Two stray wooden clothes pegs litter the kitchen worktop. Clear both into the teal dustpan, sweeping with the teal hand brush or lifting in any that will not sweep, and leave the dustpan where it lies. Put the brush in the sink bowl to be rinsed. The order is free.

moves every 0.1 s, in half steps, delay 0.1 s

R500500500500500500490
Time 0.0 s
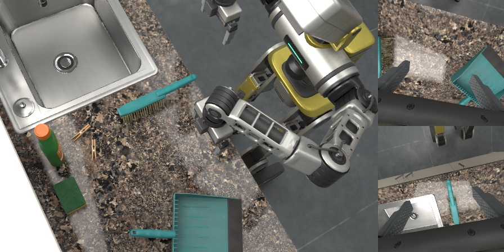C568 R550761429500600500549500413110e549719500 L546782355500600500549500413110e610738322

R489526491499500502500 L516500479
R472564476496500507490 L539500446
R460588464495500509500e475518484 L554500422
R458594463495500509490e475518479 L558500420
R459594466494500511500e472520476 L559500423
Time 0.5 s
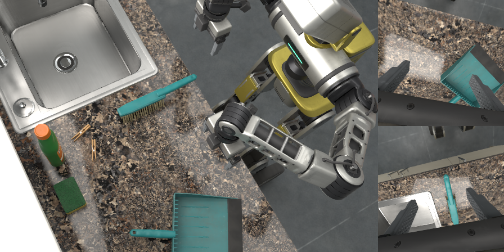C568 R544775423495600497549500413080e545722498 L555782343500600500549500413110e618739316

R458594465494500511490e470522472 L557500422
R456594464494500511500e472522468 L558500420
R458594465494500511490e472524464 L558500420
R458594465494500511500e471526461 L557500422
R458594465494500511500e471528457 L557500422
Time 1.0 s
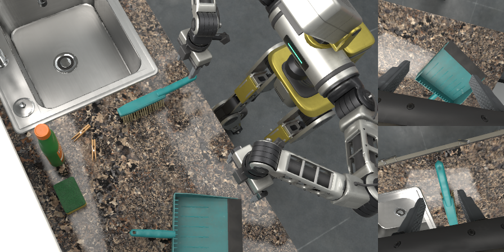C568 R532801414486599493549500413060e538728489 L571782321500600500549501413110e638744306

R469568474495500509500 L557500422
R486528488 L558500420
R496504498 L559498423
L559498423
L557500422e546512500
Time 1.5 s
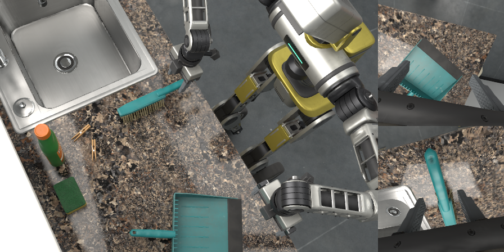C568 R527813410482598490549501413060e533733482 L585782302500600501549501413110e654751303

L557500422
L543500442
L519500474
hold
hold
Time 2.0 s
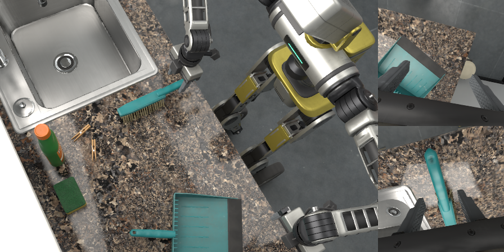C568 R527813410482598490549501413060e533733482 L597782285500600501549501413110e662754303

hold
hold
R500530500
R500560500e481532489
R500558500e478542495
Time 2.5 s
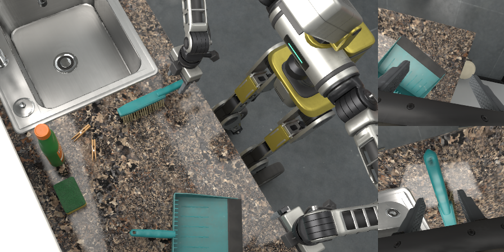C568 R527817410482598491549501413060e533734481 L597782286500600500549500413110e662754303

R500540500
R500520500
hold
R500500500
R500500500500500500460
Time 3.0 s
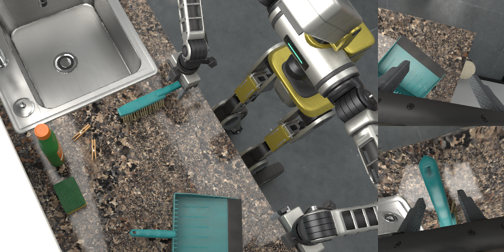C568 R527825410482598490549500413060e529740480 L597782285500600500549500413110e662754303

R500500500500500500460
R500500500500500500460
R500500500500500500476
hold
hold
R492462507500504500500
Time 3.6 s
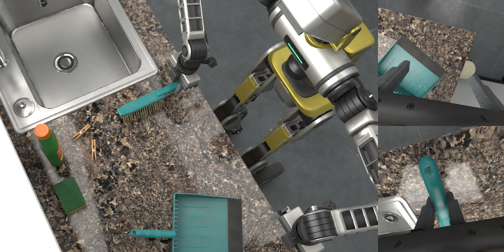C568 R527825410482598490549500413022e529740480 L597782286500600500549500413110e662754303

R479430513500508500500
R449440527497520501500
R423468544499532502500
R409482553499538502500
R408486555498538504500e499526538
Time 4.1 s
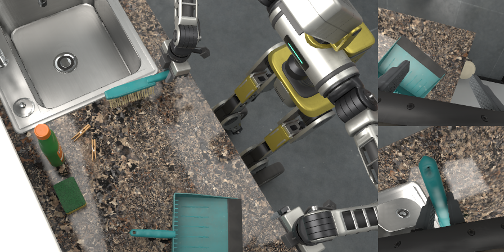C568 R517814416482598493535500406022e531738488 L597782285500600500549500413110e662754303

R409488553501538503500e499524531
R408492555501538503500e501514519
R409494553501536503500e497520514
R411498554501536503500e492528510
R410502556500538504500e493520501
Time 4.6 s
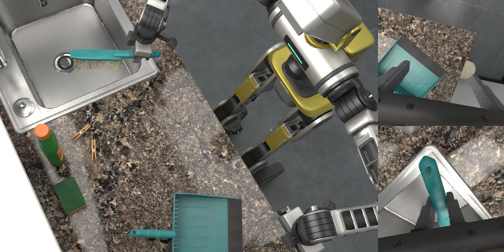C568 R492811431481598500500500400022e531744496 L597782285500600500549500413110e662754303

R409504553500538504500
R410506551501536503500
R412510552501536503500
R418518549501538503500
R430528539501534503500
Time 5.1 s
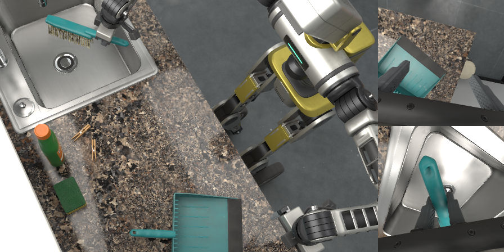C568 R467813446482598507464500407022e528750492 L597782285500600500549500413110e662754303

R448544528501522503500
R467560518
R483574506
R494584499
R499588497503500504500
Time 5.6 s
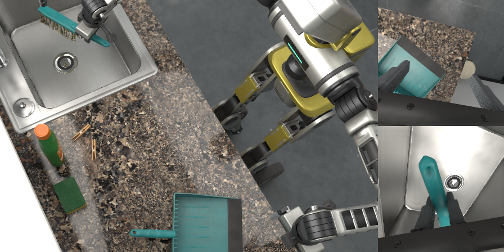C568 R455828453484598510448500414022e524760484 L597782286500600500549500413110e662754303

R501588498
R500588500
R500588500499500502500
R498584499
R500576500
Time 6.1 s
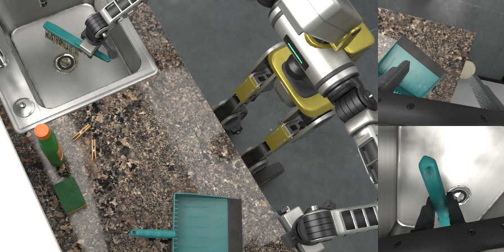C568 R455853453483598510448500414022e523773480 L597782286500600500549500413110e662754303

R500558500
R498536499
R498516499
hold
hold
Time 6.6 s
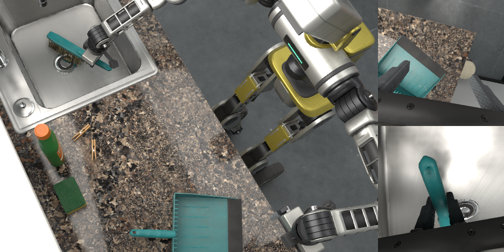C568 R455867453483598510448500414022e524783474 L597782286500600500549500413110e662754303

hold
R499498502502500501523
hold
R500500500
hold
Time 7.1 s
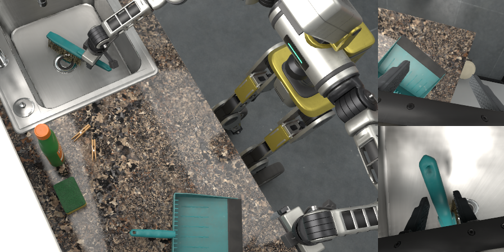C568 R455867453482598511448500414045e524782474 L597782285500600500549500413110e662754303

R500478500
R500434500e494446524
R500402500
R502394501
R500398500
R501402498
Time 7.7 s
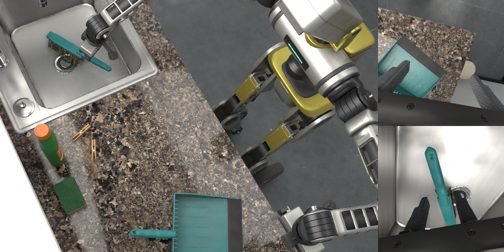C568 R455848453482598511448500414045e523769481 L597782285500600500549500413110e662754303

R500412491498502499500
R500428484494508499500
R502450471488516498500
R503470458481522497500
R500482450480526496497
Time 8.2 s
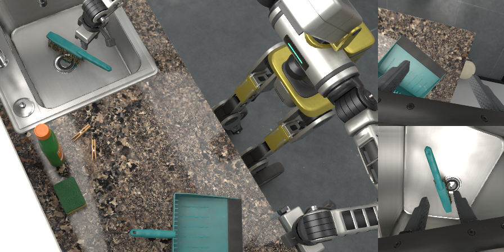C568 R455827449483598507443496418045e524759483 L597782286500600500549500413110e662754303

R499492447480530496500
R499494447479530497500
R501494448476528498500
R502494446477528496500
R500494445477528496500
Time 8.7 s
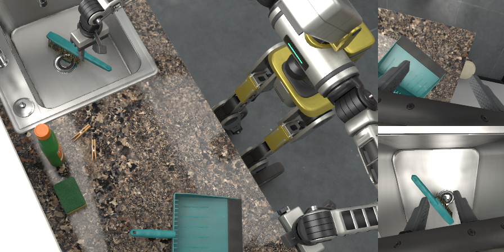C568 R455824435486599491423483438045e524760478 L597782285500600500549500413110e662754303

R499494444479528497497
R499494447479528497500e499498486
R499496447477528496500
R499496447477528496500
R499498447479528497500
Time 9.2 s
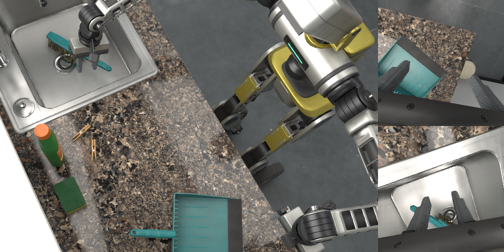C568 R455822420485595474409476466039e523761474 L597782285500600500549500413110e662754303

R498498446479528497500
R498498446477528496496
R497498448477528496500
R498500449479528497500
R499500447479528497500
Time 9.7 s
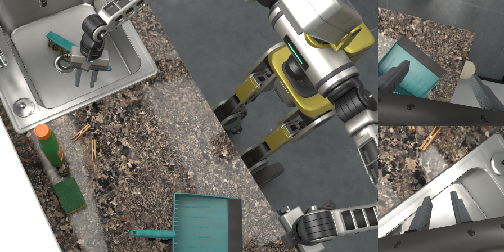C568 R455821406479589459403475497035e523763471 L597782286500600500549500413110e662754303

R499500447479528497500
R497502448478528499500
R496502450476528498497
R496502450477528496500
R497504451479528497500
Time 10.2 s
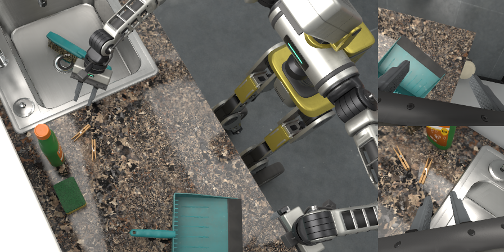C568 R454822392469581450405479524032e523765468 L597782286500600500549500413110e662754303

R498504449479528497500
R496504450477528496497
R496504450477530496500
R497508452479528497500
R496512457480526498500
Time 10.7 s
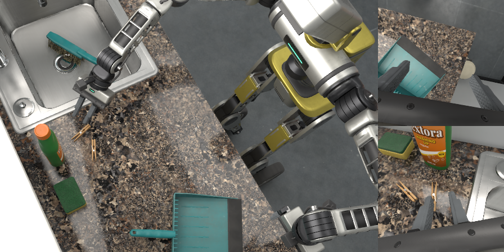C568 R453823377456570443417493555029e524765460 L597782286500600500549500413110e662754303

R497516469486518497500
R499508486494508499500
hold
hold
hold
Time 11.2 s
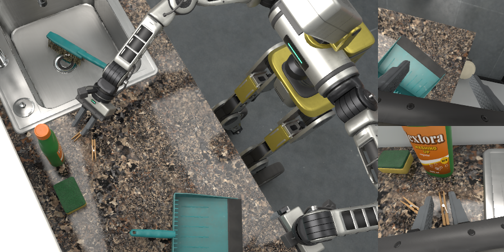C568 R453825370449564443425500566029e525766453 L597782286500600500549500413110e662754303

R496520498500502500500
R495538497
R499540497
R498528499
R500516500
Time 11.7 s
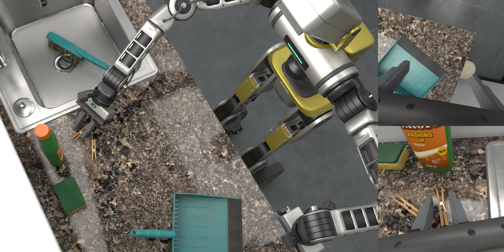C568 R452832370449564443425500567029e526771451 L597782285500600500549500413110e662754303

hold
hold
R500500500500500500471
hold
hold
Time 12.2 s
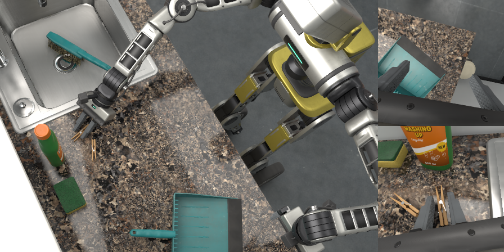C568 R452833370449564443425500567012e526772451 L597782286500600500549500413110e662754303

hold
hold
hold
R500458500
R506420497
R525420484500496500500
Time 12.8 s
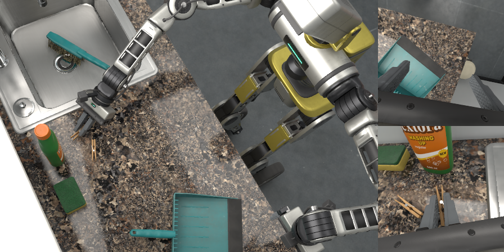C568 R452827370448564443426500567011e526770452 L597782285500600500549500413110e662754303

R547448469500490500500e502454508
R565472456500486500500e502472505
R582484447500484500500e503480499
R589488442500482500500e507478488
R589490442501480498500e509480484
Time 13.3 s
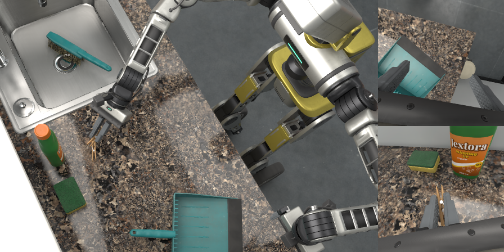C568 R469817359455564438419499558011e526758453 L597782286500600500549500413110e662754303

R586492443501480498500e507492483
R586494443498482499500e507494479
R588496444500482500500
R589494442500482500500
R589498442500482500500
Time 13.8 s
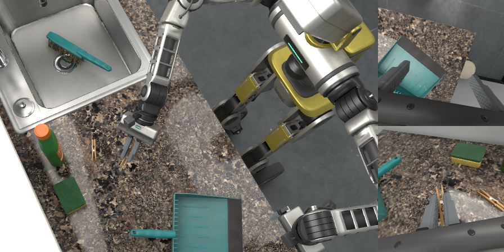C568 R493815343467564431410500543011e529754447 L597782286500600500549500413110e662753303

R588500444500482500500
R587502445500482500500
R587504445498482499500e521502457
R586506443498482499500e525504454
R586506443500482500500 L500500500
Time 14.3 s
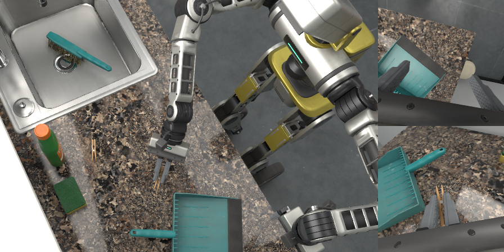C568 R515815329478564426404500528011e534754437 L597782286500600500549500413110e662754303

R588508444500482500500
R587508445500482500500
R587510445500482500500
R587510445500482500500
R576518453500484500500
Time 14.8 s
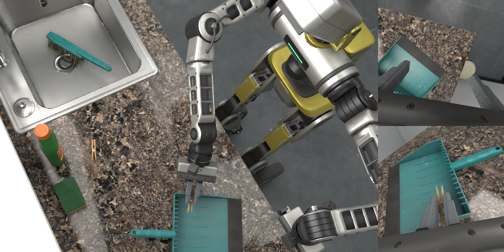C568 R542818312493564424400500510011e542759424 L597782286500600500549500413110e662754303

R560530462500486500500
R535548478
R514560492
R501552498
R498536499
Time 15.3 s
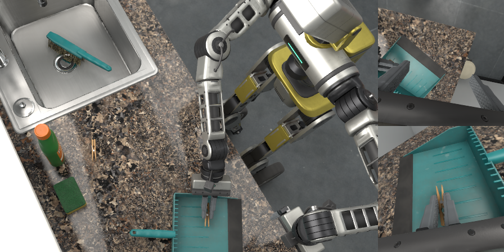C568 R553829305499564424400500502011e549769416 L597782286500600500549500413110e662754303

R499518502
hold
hold
hold
R498498499500500500515
hold
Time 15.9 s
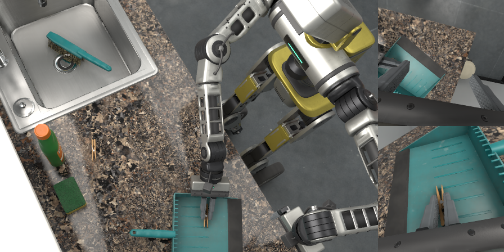C568 R553832305499564424400500502011e550772415 L597782286500600500549500413110e662754303

R500500500
hold
R499496502
R493466505
R480438512500502500504
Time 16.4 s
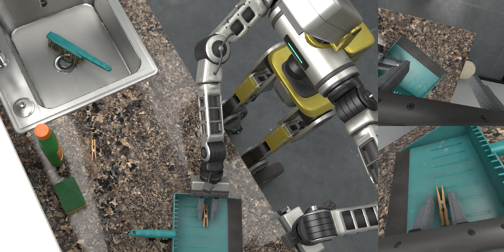C568 R552832305499564424400500502026e550772415 L597782285500600500549500413110e662754303

R451450528500508500500e472454526
R425476541500512500508
R414488549500514500500
R410490551500514500504
R410492551500514500500
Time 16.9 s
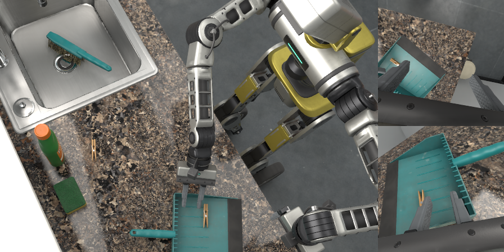C568 R540822312493564424400500508034e541762424 L597782285500600500549500413110e662754303

R411492549500514500503
R411494549500514500500
R412496552500514500504
R412498552500514500500
R411500549500516500504
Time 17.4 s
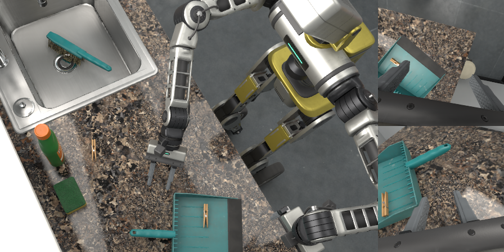C568 R513820328482564425403500523045e533761436 L597782286500600500549500413110e662754303

R410504551500516500500
R410506551500514500503
R410508551500514500500
R410508551500514500504
R410510551502514501500
